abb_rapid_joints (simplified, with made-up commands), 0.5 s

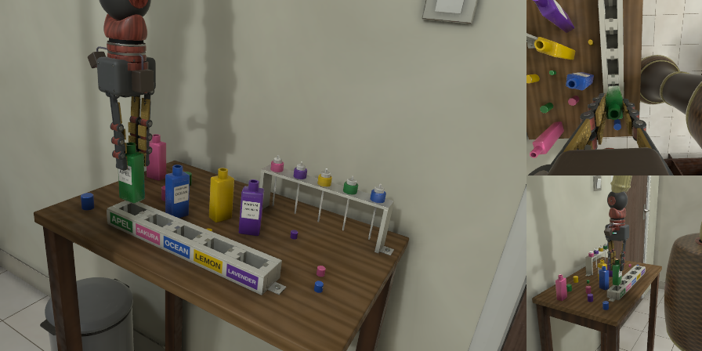R joints -4 17 39 109 -1 15 79, 453 31 147, 0 -1 -100, -96 -29 0, 29. Torso joints 400. Base. Camera 110 -671 433, 65 66 -38, 73 -68 9
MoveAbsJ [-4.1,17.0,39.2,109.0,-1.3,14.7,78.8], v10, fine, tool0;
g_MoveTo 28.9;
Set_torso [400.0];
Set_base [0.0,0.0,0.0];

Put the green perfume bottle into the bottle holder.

MoveAbsJ [-4.2,18.1,39.7,108.4,-0.3,14.0,78.4], v20, fine, tool0;
g_MoveTo 19.2;
Set_base [0.0,0.1,0.0];
